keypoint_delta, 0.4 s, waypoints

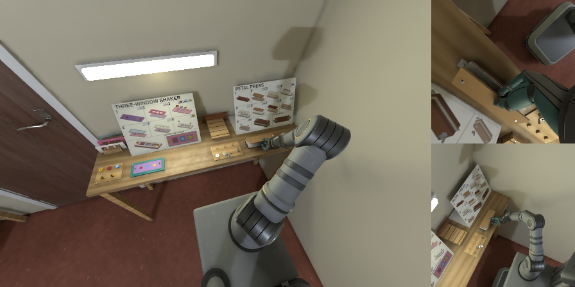R 289 670 545, -22 35 91, -3 93 -36, 1, tips 13 31 105, 18 43 106, 4 46 105. Base. Camera 1543, 0 79 62, 100 0 0

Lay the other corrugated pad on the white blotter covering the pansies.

R501496497501495502500507497t500497499i500504500m500503500 B500500500
